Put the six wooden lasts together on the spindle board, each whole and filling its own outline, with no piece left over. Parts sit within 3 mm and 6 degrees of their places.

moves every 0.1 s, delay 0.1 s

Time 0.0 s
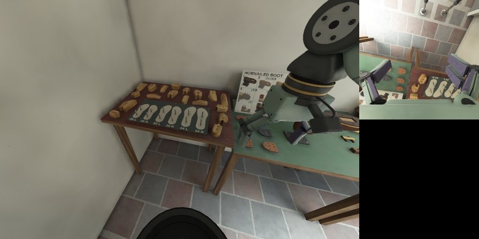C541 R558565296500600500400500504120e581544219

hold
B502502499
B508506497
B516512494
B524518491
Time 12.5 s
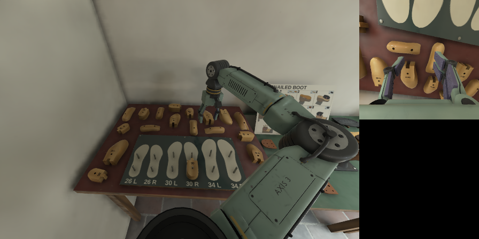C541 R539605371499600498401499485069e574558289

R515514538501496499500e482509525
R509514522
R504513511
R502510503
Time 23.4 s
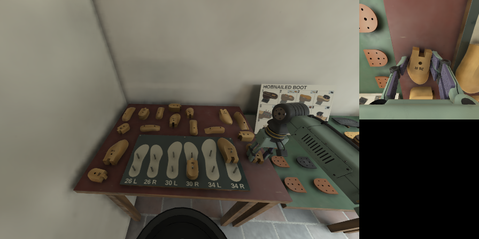C541 R590624323500600500400500506053e591571233

R500479500
R498469500
R487467500e497481502
R470473500500499500500e497482502
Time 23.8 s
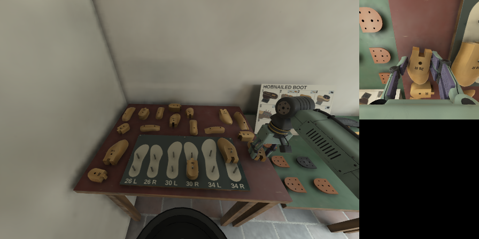C541 R590616323500600500400500506053e591568234

R454481499500498500500e498487503
R442485499500497500500e498488508
R435488499500497500500e498488512
R432491500500497501500e497486518
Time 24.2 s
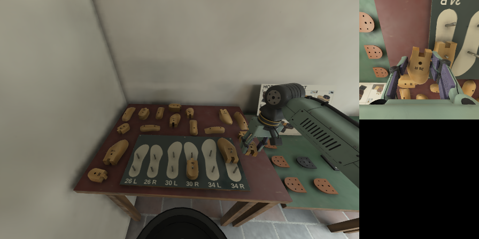C541 R573607323501600500400501504053e590562235

R433492499499497501500e497486523
R434494499499497501500e496486527
R433495500500496501500e494486532
R432496500e491484536
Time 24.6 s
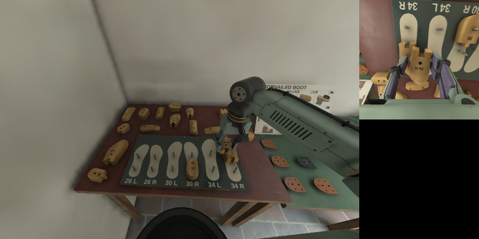C541 R546603322501600500400501499053e588555244

R431496499500497501500e488482540
R433497499500497501500e485483544
R433498500500497501500e485498555
R432500500500497501500
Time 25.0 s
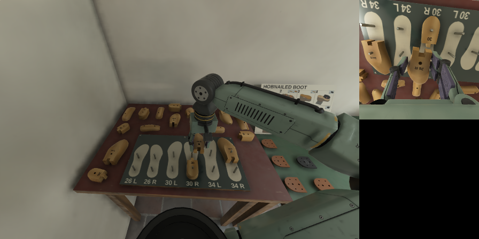C541 R518602322501600500400501495053e583547261

R433502500500497501500e474504562
R432503499500497501500e467502562
R438506499500497502500e465507557
R447510500500497501500e467512550
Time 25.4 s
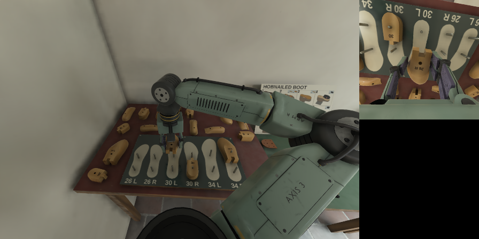C541 R487602321501600500401501490053e568548292

R463513500e476513535
R481515500
R494512500
R499508500
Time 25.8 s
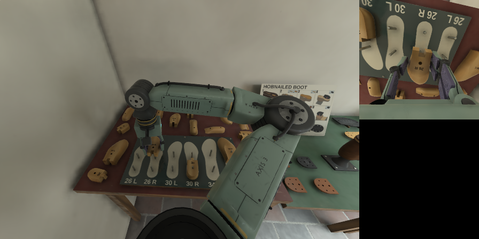C541 R474607321501600499401501488053e562551301

R500504501
hold
hold
hold
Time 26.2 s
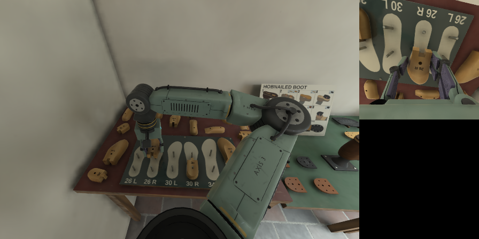C541 R474609321500600500401500488053e562552302

R501501499
R501503499
R501505499
R501506500
R500509500
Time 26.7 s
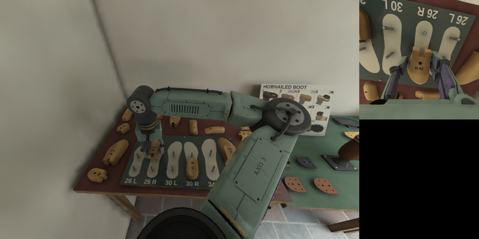C541 R474611321500600500401500488053e562553302

R500511500
R500514500
R500516500
R500514500
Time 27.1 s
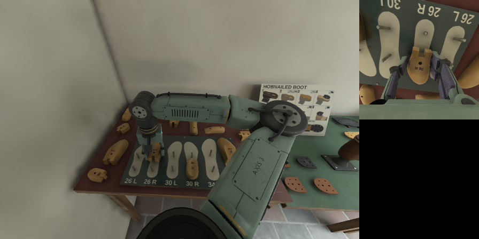C541 R474616321500600500401500488053e562555303

R500511500
R500507500
R500504500
hold
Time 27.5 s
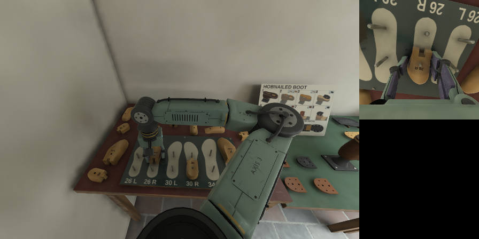C541 R474620321500600500401500488053e562558303

hold
R500501500500500500510
hold
hold
hold
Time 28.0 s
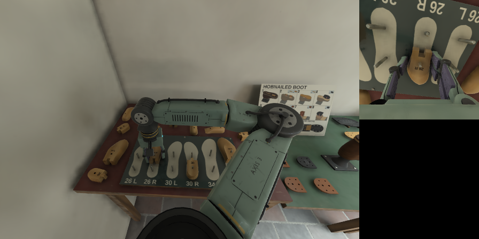C541 R474621321500600500401500488060e563558303

hold
hold
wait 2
R500493500500500500506
R499485500e499491498
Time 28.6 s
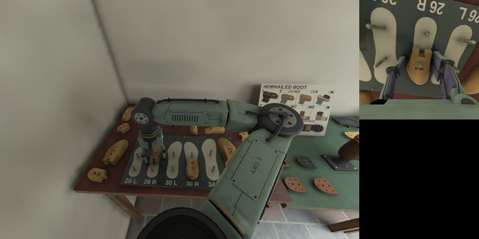C541 R474620321500600500401500488063e563558303

R494477500e495486500
R486473500e487485506
R468474501500501500500e472482517
R452479501e457485528
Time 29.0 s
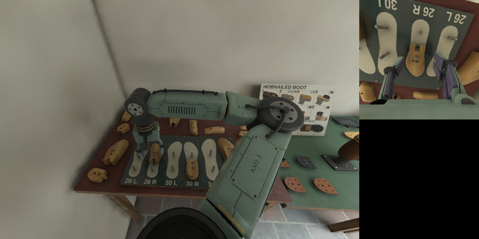C541 R468610321500600500401500488069e557552306

R441486501500501500500e446499537
R437491501500501500500e440503536
R437497501500501500500e439498528
R439501500500502501500e441495520
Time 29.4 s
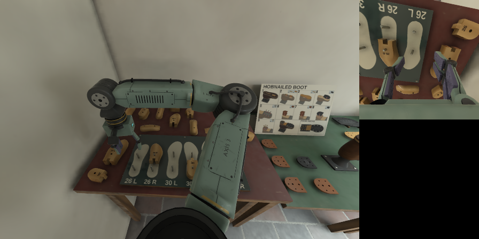C541 R446605321501600500401501490069e539551317

R446507500e449499515
R460512501501501501500
R478514501
R491514500
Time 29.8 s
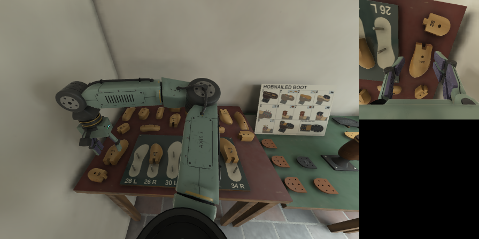C541 R425609321501600500400501492069e515551325

R498510501
R500506501
R500503500
hold
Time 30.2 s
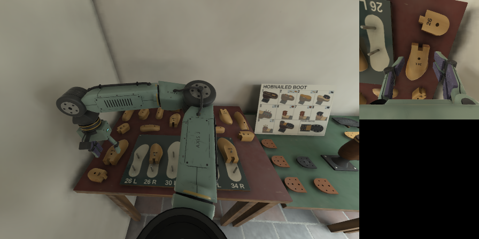C541 R424612322500600500400500491069e515552325

hold
hold
R500506500
R500513500
R500520499
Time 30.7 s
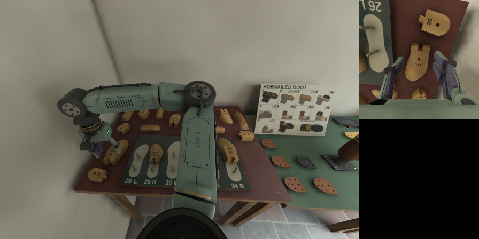C541 R425615322500600500400500492069e515553326

R500523499e500509503
R501521500e500507502
R500515500e500506502
R500508500e500503501
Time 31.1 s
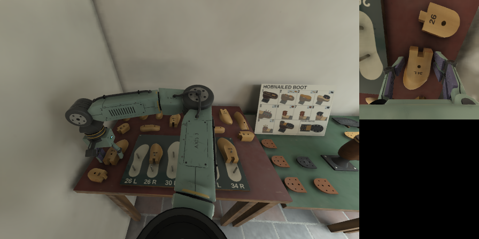C541 R425622321500600500400500492069e515556327

R500503500
hold
hold
R500500500500500500460
R500500500500500500460
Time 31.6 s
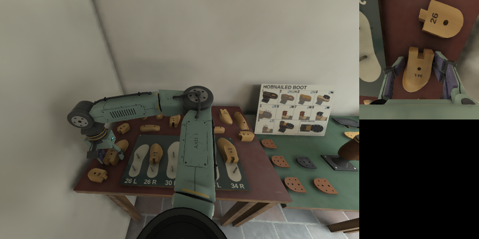C541 R425624321500600500400500491069e515557327

R500500500500500500460
R500500500500500500460
R500500500500500500490
R500500500500500500490
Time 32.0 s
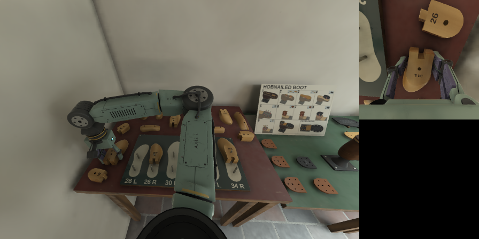C541 R425624321500600500400500492059e515557327

R500496500500500500490
R500490500
R501480500
R502470500
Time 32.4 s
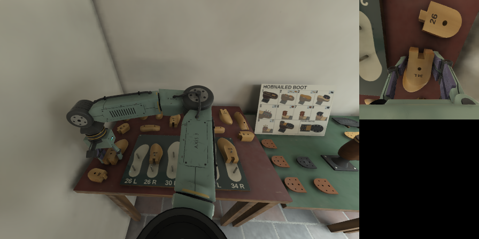C541 R425622321500600500400500492058e515556327

R512468501
R528473501e528487490
R545481501e545490485
R557485500e555496481
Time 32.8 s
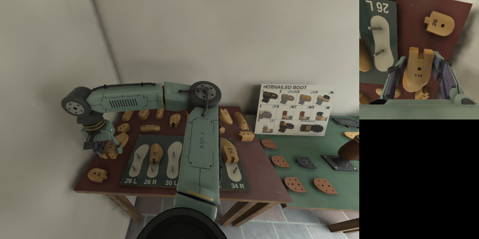C541 R430611322500600500400500492058e521552324

R563487501e560501476
R565489501e560503471
R565491501e558506467
R565492501
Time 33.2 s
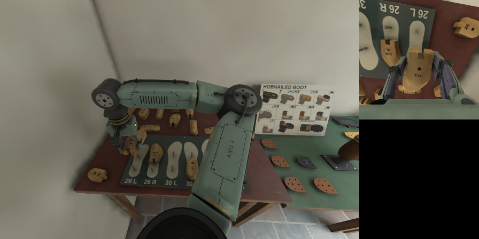C541 R454605322499600501400499492058e545551314

R565493501
R565494501
R565495501e544511452
R564496501e539497443
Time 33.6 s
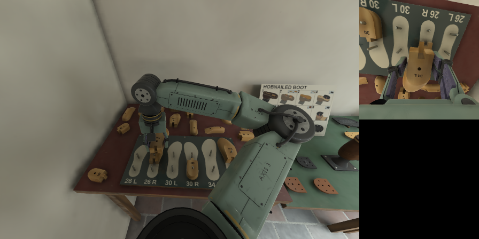C541 R482602322499600500400499491058e568557298

R564497500e534495440
R565498500e528494438
R565499501e523503444
R565501501e517497443
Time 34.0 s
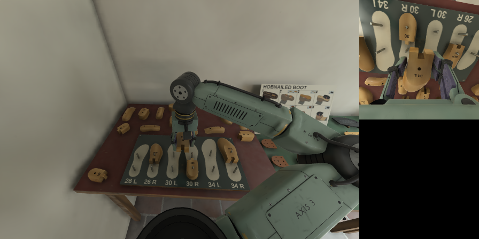C541 R508601323499600500400499491058e582557274

R558505501e511499453
R548508501e508506466
R534511501e506511479
R516513501
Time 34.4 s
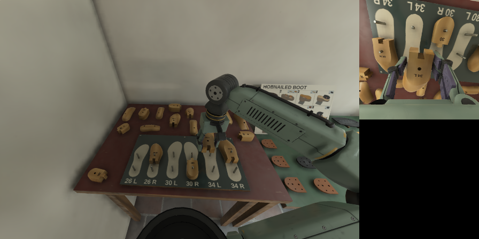C541 R532603323499600500400499491058e588559254

R504512501
R499508500
R500504500
R500501500
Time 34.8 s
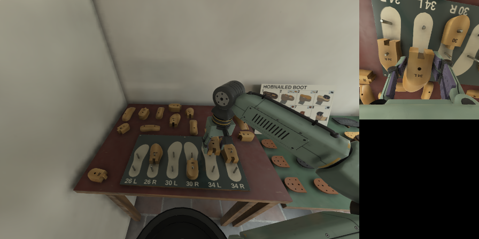C541 R536607323500600500400500491058e589562251

hold
hold
R500501500
R500503499
R500505499
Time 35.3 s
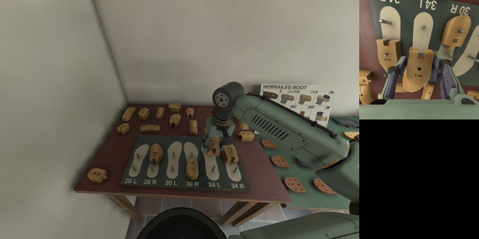C541 R536608323500600500400500491058e590562251

R500506499
R500508500
R500511500
R499516500
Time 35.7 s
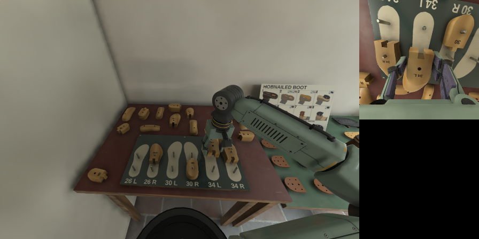C541 R536611323500600500400500492058e590564251

R499520500
R500519500e501507499
R500514500e501504498
R500508500
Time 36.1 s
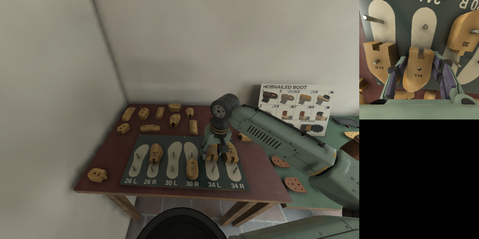C541 R536618323500600500400500492058e590567251

R500505500
hold
hold
R500500500500500500510
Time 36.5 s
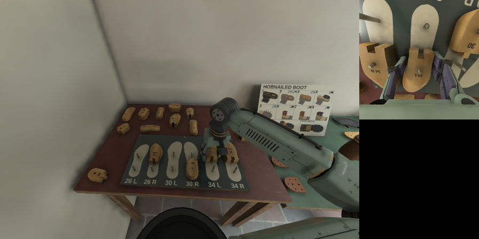C541 R536621323500600500400500492058e591568251

hold
hold
hold
hold
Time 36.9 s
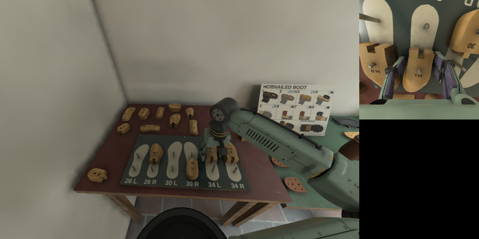C541 R536621323500600500400500492068e591568251

hold
R500494500
R500487501
R502476502500498500500
R506471503500495500500
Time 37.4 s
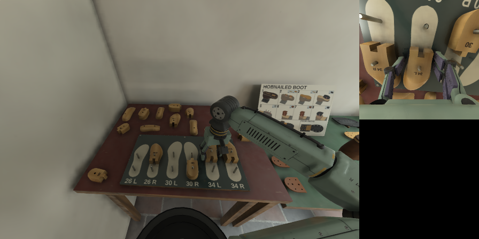C541 R536618323500600500400500492068e591567251

R517473510500487500500e498491501
R529479517500478500500e498488498
R538486523500470500500e498489499
R543490526500466500500e497488502
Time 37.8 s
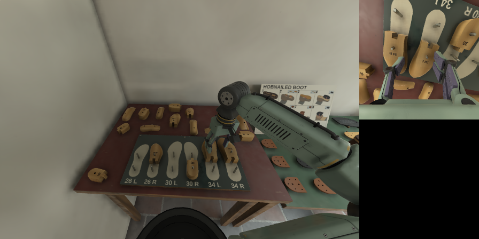C541 R545607328499600500405499469068e589562251

R546493528500463499500e497491506
R546495528501463499500e498499511
R548498528501462499500e500508514
R546501528500464499500e498502516
